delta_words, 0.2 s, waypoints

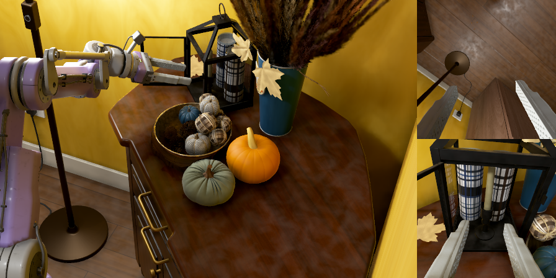R -45 1139 1411, 89 38 25, 27 0 -96, 48. L -665 974 1267, 0 100 0, -92 0 -39, 80. Camera 1235, 1 70 72, 100 -2 0

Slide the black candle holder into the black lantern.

R left 41 up 17 near 12 open 25 L right 0
